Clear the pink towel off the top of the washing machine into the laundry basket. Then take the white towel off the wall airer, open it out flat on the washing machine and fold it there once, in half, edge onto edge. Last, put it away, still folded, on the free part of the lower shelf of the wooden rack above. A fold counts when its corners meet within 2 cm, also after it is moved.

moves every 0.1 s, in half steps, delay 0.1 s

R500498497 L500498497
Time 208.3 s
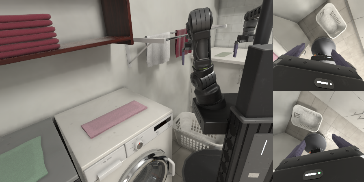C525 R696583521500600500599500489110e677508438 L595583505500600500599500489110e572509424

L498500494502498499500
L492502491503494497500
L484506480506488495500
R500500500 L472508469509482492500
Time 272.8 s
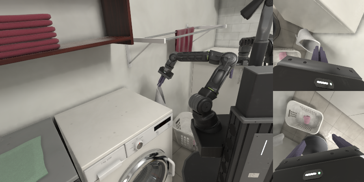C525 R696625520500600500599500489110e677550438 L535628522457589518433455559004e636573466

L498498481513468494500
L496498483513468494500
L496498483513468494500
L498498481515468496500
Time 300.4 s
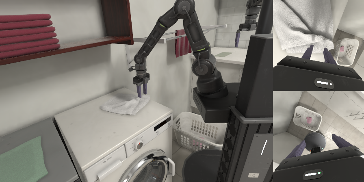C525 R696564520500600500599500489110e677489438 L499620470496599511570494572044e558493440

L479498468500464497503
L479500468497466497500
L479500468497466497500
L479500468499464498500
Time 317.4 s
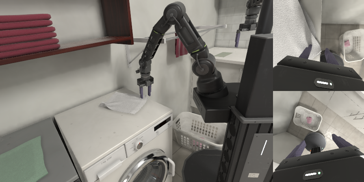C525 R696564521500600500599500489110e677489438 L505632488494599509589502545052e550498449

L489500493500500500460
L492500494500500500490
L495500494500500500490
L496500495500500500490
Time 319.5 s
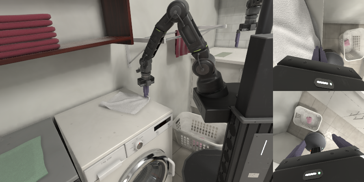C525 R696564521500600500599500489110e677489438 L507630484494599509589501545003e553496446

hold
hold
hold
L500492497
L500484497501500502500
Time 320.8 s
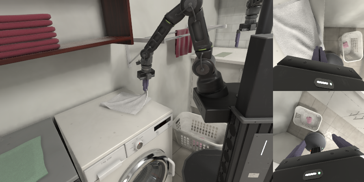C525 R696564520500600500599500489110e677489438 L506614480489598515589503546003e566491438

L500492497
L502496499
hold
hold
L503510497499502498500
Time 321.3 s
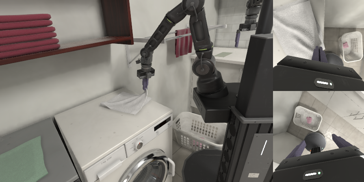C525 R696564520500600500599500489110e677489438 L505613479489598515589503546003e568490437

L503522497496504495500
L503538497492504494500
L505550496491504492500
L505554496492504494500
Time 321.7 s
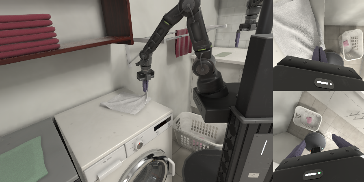C525 R696564520500600500599500489110e677489438 L506618479492599512590501544003e563492439

L505550496495504497510
L503538497497502500505
L503524497500500500512
hold
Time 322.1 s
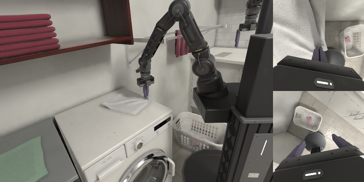C525 R696564521500600500599500489110e677489438 L506629479496600508591500542005e554495445

L503502500500500500523
L506496501
L508492501500500500529
L508486501
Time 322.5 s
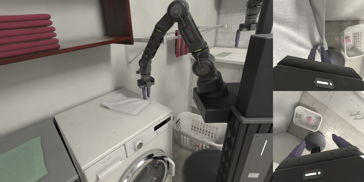C525 R696564521500600500599500489110e677489438 L507630479496600508591500542025e553496445

L509480498500502500524
L510476487500504500500
L508472472500506500510
L507476458499510498500
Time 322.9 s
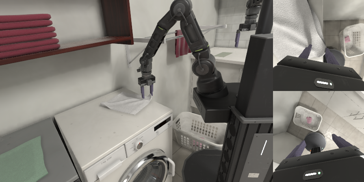C525 R696564521500600500599500489110e677489438 L509626477496600508592500540061e559493442

L506484451497512500500
L507492458497510500500
L506494472499506498500
L503498485
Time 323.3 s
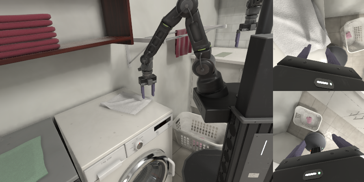C525 R696564520500600500599500489110e677489438 L510623468498600507595500533062e563492439

hold
hold
hold
L505502509498504501500
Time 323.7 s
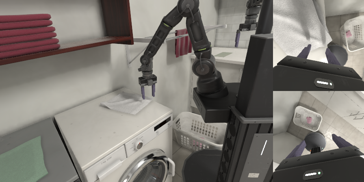C525 R696564520500600500599500489110e677489438 L510623467498600507595500532062e563492439

L511506522500506503500
L518512534501508502500
L522518539500510500500
L520520538498508501500
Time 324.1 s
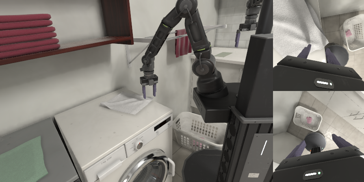C525 R696564520500600500599500489110e677489438 L513625473497600507596501527062e562492440

L517520530500506503500
L512516518501504502500
L507510505
L503504500
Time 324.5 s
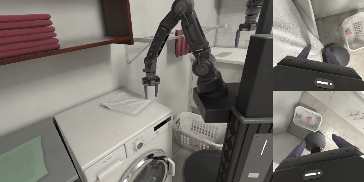C525 R696564521500600500599500489110e677489438 L516630478497600506597502523062e558494443

hold
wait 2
L502502499
L502506499
L502506499
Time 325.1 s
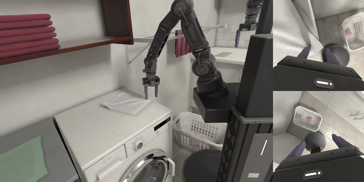C525 R696564520500600500599500489110e677489438 L516630479497600506597502523062e557494443

L502506499
L502508499
L502508499
L502508499
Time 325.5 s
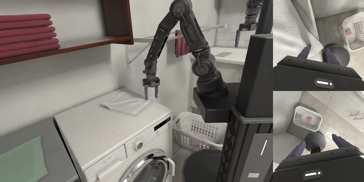C525 R696564520500600500599500489110e677489438 L516632479497600506597502523062e556495444

L502508499
L502498499
hold
hold
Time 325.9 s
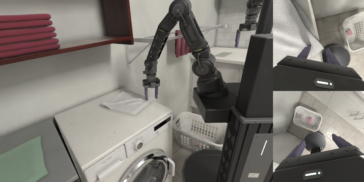C525 R696564520500600500599500489110e677489438 L516632479496600506597502523062e556495444

hold
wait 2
L495500497500500500485
L491500495500500500470
L488500495
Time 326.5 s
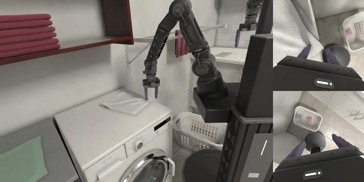C525 R696564520500600500599500489110e677489438 L515632478496600506597502523061e555495445

L486500496500500500460
L486500496500500500460
L489500496500500500490
L489500496502500499490
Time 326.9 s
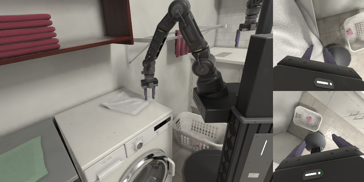C525 R696564520500600500599500489110e677489438 L512632478496600506597502523039e554495445

L489500496502500499490
L493500498500500500490
L499500498500500500490
L502500499500500500490
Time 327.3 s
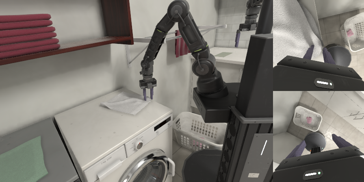C525 R696564520500600500599500489110e677489438 L510632477496600506597502523035e553496445

L502500499500500500490
L502500499500500500490
L502500499500500500490
L502500499500500500492
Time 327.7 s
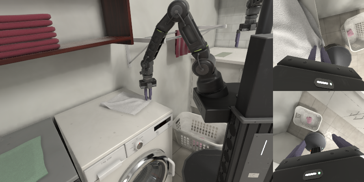C525 R696564520500600500599500489110e677489438 L510632477496600506597502523017e553496445

L502500499500500500492
L502500499500500500491
hold
L503500500500500500495
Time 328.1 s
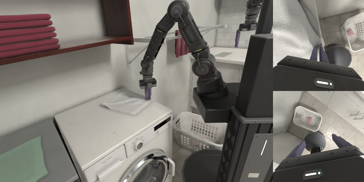C525 R696564520500600500599500489110e677489438 L510632477496600506597502524007e553496445

hold
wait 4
L500498500
L500494500
L498486501
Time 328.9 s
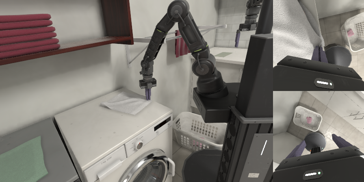C525 R696564520500600500599500489110e677489438 L510632477496600506597502524004e553496445

L497480503
L495480504
L494480502
L496484501
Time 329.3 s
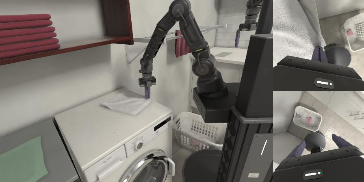C525 R696564520500600500599500489110e677489438 L509629478496600506597502523004e555495444

L498490501
hold
L502498499
hold
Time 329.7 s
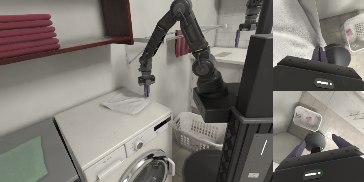C525 R696564520500600500599500489110e677489438 L508627478496600506597502523004e556494444

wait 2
L499500498502502499500
L496502501502506499500
L490506503500508500500
L485508504500510500500
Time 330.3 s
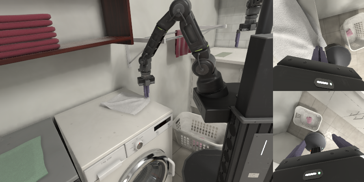C525 R696564520500600500599500489110e677489438 L507628479497600507598502520004e555495445

L488512505500508500500
L491512502500506500500
L496508501
L500506500
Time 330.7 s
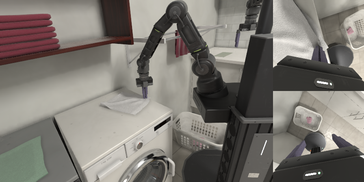C525 R696564521500600500599500489110e677489438 L504630479498600507599501515004e552497446

hold
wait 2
L500500497
L500504497
L502508499
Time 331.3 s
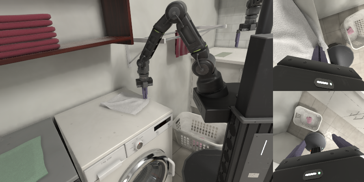C525 R696564520500600500599500489110e677489438 L504631479498600507599501515004e551497447

L502508499
L502508499
L502498499
hold
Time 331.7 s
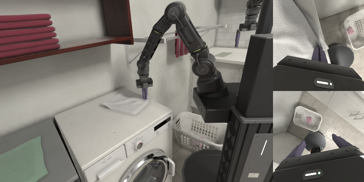C525 R696564520500600500599500489110e677489438 L504632480497600507599502515004e550498447

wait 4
L502500499500500500518
hold
hold
hold
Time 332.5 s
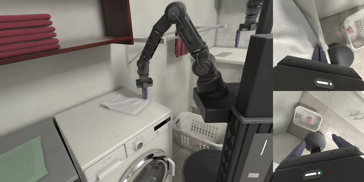C525 R696564520500600500599500489110e677489438 L504632479497600507599502515004e550498447

hold
hold
L502498499500500500517
L503498500
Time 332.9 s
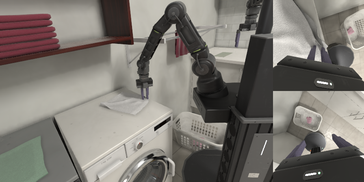C525 R696564520500600500599500489110e677489438 L504632479498600507599501515022e550498447

L506500501500500500524
L507500499
L510500500500500500519
L513500500
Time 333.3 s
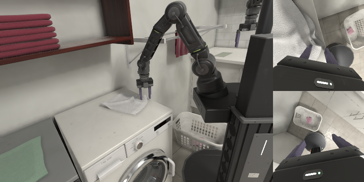C525 R696564521500600500599500489110e677489438 L505632480498600507599501515055e551497447

L510498500
hold
hold
L502496499
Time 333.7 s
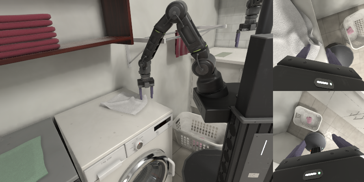C525 R696564520500600500599500489110e677489438 L507632480497600507599502515066e552497447

L500490500
L500480503
L498472501
L498468501
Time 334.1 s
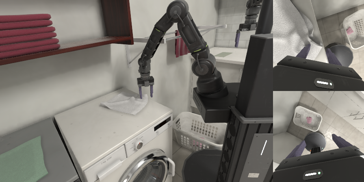C525 R696564521500600500599500489110e677489438 L506628480498600506599501515066e554496445

L497470503
L498478501
L500486500
L500492500
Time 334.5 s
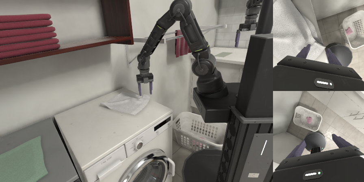C525 R696564520500600500599500489110e677489438 L506623481498600507599501515066e556494444

hold
hold
hold
L503500500501496502500
L506500501500492503500
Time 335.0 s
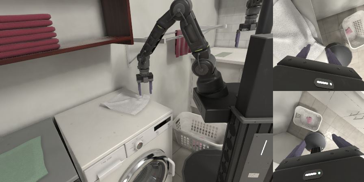C525 R696564520500600500599500489110e677489438 L506623481498600506599501515066e556494444

L507502502498484501500
L508506504498476501500
L508508504497470503500
L509508505498468504497
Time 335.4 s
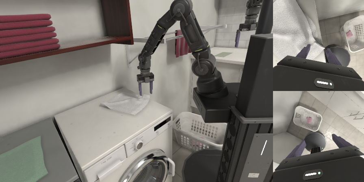C525 R696564520500600500599500489110e677489438 L507624482495600505595503530066e556494444

L509508505498466504500
L511508504497466503500
L509510505497468503500
L508514504500474503500
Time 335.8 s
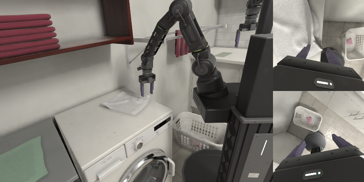C525 R696564520500600500599500489110e677489438 L509626483492600501586506550066e556495445

L507516502500482503500
L506514501498488501500
L503512500
L502508499
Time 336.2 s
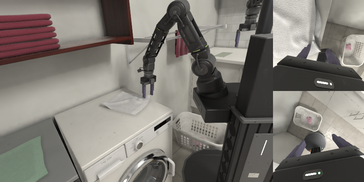C525 R696564521500600500599500489110e677489438 L510630484491600499577508563063e554496447

hold
hold
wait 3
L500498497
hold
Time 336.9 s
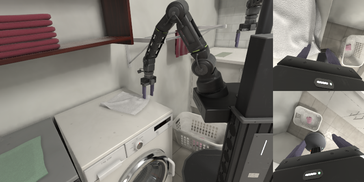C525 R696564521500600500599500489110e677489438 L510631484491600499577508563063e553496448

hold
hold
L502502499
L502504499
L502506499
